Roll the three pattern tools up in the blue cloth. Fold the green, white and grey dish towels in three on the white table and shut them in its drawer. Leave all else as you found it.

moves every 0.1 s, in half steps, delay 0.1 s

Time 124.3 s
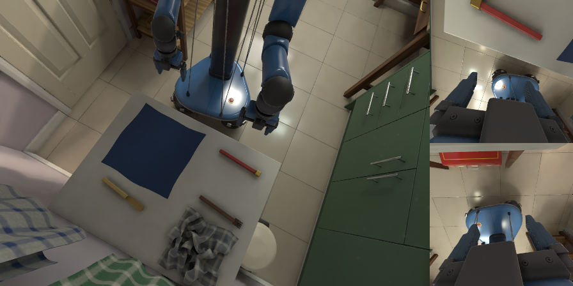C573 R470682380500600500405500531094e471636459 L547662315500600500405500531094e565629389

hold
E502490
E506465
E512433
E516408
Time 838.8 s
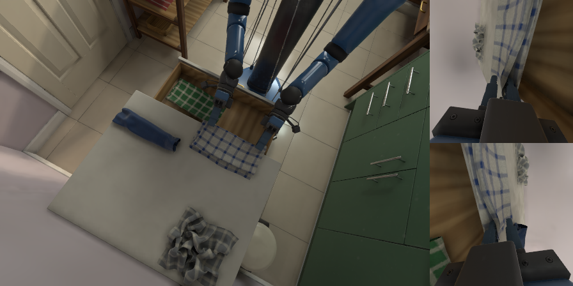C573 R511680323465537414487407466021e540658453 L557680299451538421520593532018e642658402

R515492524 L510494524
R516494526500500500508 L511494526500500500514
R515500524 L509500527
R514510522500500500516 L507508526500500500516
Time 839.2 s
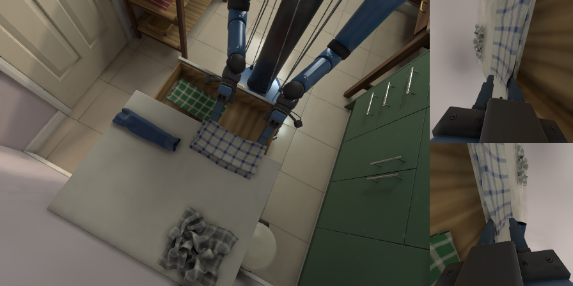C573 R514679328465537414487407466032e540658458 L559679305451538421520593532032e646657405

R510522515 L500522522
R507530510500500500510 L496530518498500501510
R505528506 L495528512
R503520505 L496520509
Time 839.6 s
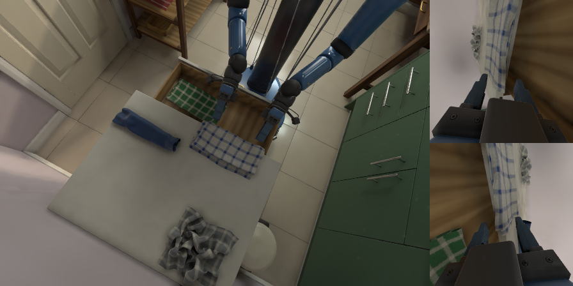C573 R516684331465537414486407466055e539657461 L559684310451537421520593532055e649657406

R502510504 L497510504
hold
R500500500 L500500500
hold
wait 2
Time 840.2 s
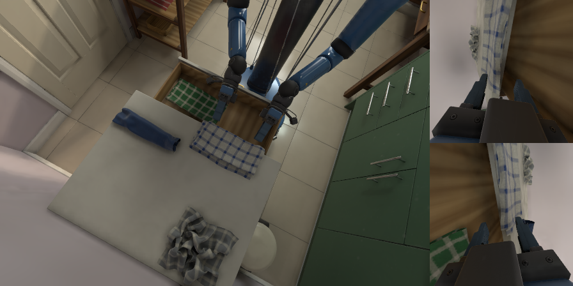C573 R516686332465537414487407466055e539657462 L558686310451537421519593532055e649657406

R499500498 L499500498
R496500493 L497500495
R495500489 L495500491
R495500489 L495500489
R495500491 L495500489
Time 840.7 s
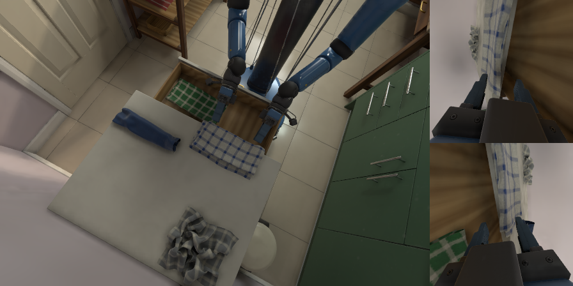C573 R515686330465537414487407466055e539657461 L558686309451537421520593532055e648657406

R495500491 L495500489
R495500491 L495500491
R495500491 L495500491
R495500489502500499500 L495500491502500499503
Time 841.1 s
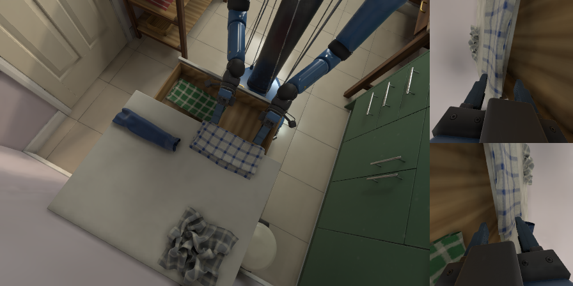C573 R514686328465537414486407466055e540658458 L557686307451537421519593532055e646657404

R495500489 L495500491
R495500491 L495500489
R495500491 L495500489
R495500491 L495500491
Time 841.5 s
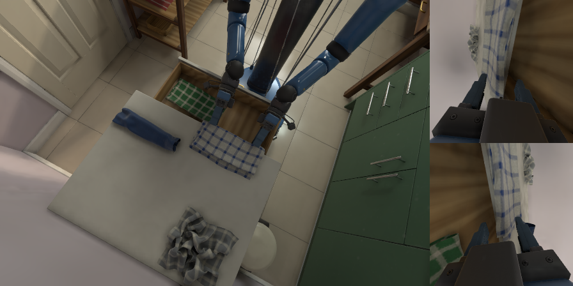C573 R513686326466538414486407465055e540658456 L556686305451538421520593532058e644658403

R497500490500500500503 L495500491
R495500489 L495500491
R495500489 L495500491
R495500491 L495502491
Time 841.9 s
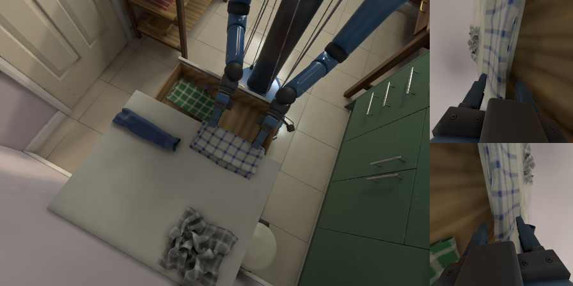C573 R512686324466538414486407465059e540658454 L554686303451538421520593532058e643658402

R495500491499500498492 L495500491500502500492
R496498493 L496498493
R498496496500500500482 L498496496500500500482
R501494502 L500494500
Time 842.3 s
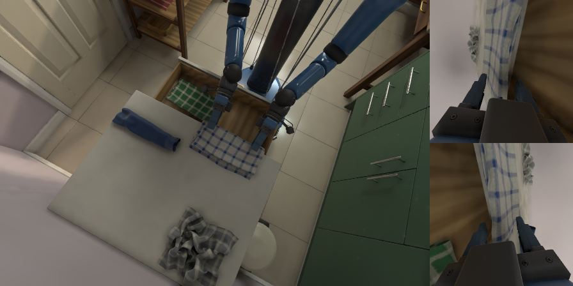C573 R511686322466538414485407465057e540658452 L553686300451538422520593532057e641658401

R502492504500500500480 L502492504500500500480
R503492505 L503492505
R502492504500500500490 L502492504500500500490
R502494504 L502492504
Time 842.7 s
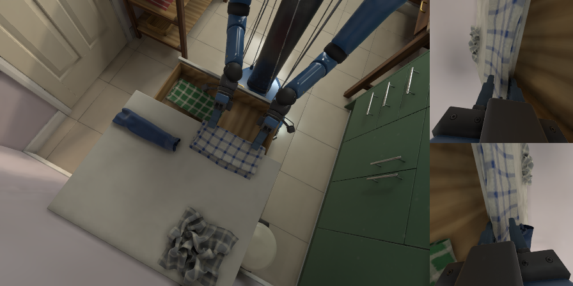C573 R512685322466538414486407465024e540658452 L554685301451538422520593532024e642658401

R502494504500500500493 L502492504500500500493
R501494502
R500496500500500500494 L500496500500500500494
R499496498 L499496498
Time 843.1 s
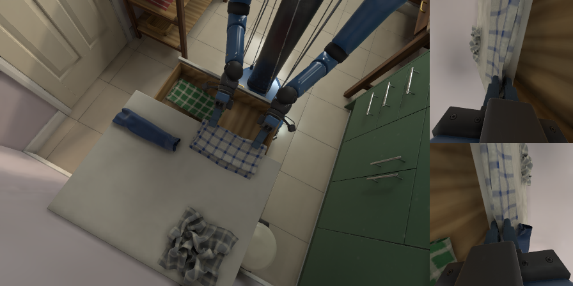C573 R512684323466538414486407465007e540658453 L554684302451538422520592532012e642658401

R498496496 L499496498500500500494
L499498498500500500494
R499498498 L499498498500500500495
hold
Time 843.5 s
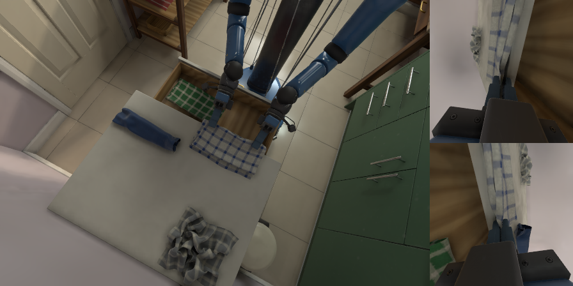C573 R512683322466538414486407465006e540658453 L554683301451538422520592532011e642658401

R500498500
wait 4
R501492502504500498500 L501492502504500498500
R503484505508500498500 L502484504507500496500
R504474507512500496500 L503474505510498493500
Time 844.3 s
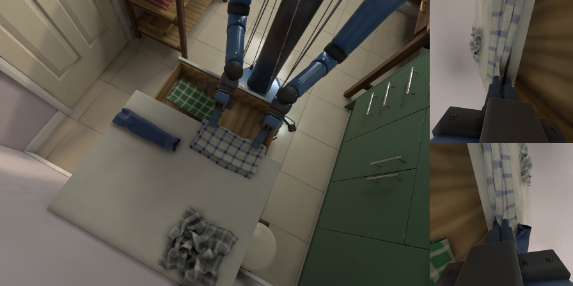C573 R512682322466539414485408464006e540658452 L554682301451539422521592533011e642658401

R505468509517500494500 L505466509513498491500
R505464509520502492500 L505462511517500489500
R505462511522500491500 L504462512522500486500
R505460511527500491500 L504462512526500484500
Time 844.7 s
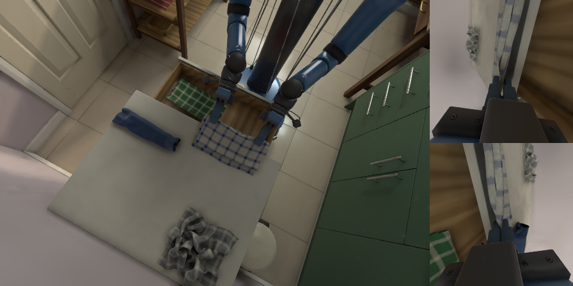C573 R513676324467550420481414453006e539659450 L555675303455550426526587542011e640658399

R502462512530500489500 L504460512528500484500
R502460512531500486500 L502460512528500484500
R503460514529500487500 L502462512527500482500
R501462515529500490500 L503464514527500482500
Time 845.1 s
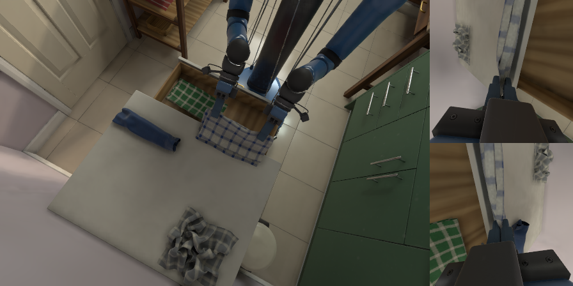C573 R513668327472567431475425438006e538659439 L555668306461566437535575557011e632659392

R498464514529500490500 L501464515526500484500
R500466513528502488500 L498464514524498485500
R498466514526502489500 L498466514524500485500
R499472512520500492500 L499474512520500487500
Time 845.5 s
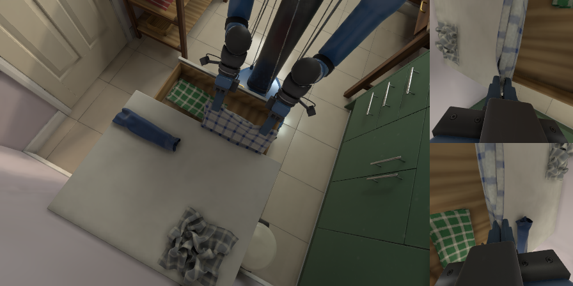C573 R514660330479582447470443424006e536657424 L556660309470582451543558569011e620657381

R500480509515500494500 L500480509513500491500
R500490504 L501488506507500496500
R499496503 L501496502
R501498502502500499500
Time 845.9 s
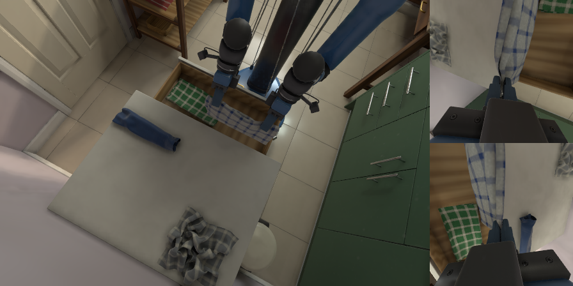C573 R514654332483590459466456417006e534654416 L555654311477590463547544576010e613654374

R500500500
hold
hold
hold
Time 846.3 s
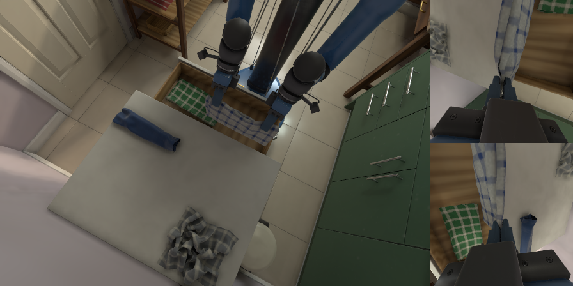C573 R514654332484590460466456417006e534654415 L555654311477590463547544576010e613654374

hold
hold
hold
hold
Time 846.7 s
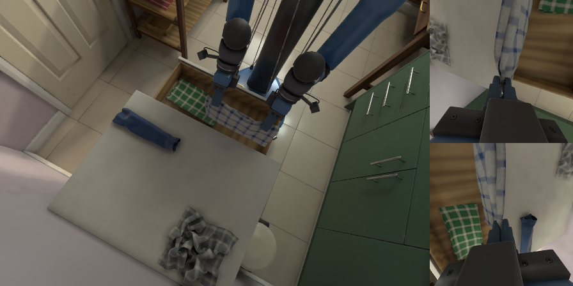C573 R514654332484590459466456417006e534654415 L555654311476590463547544576010e613654374

hold
hold
hold
hold
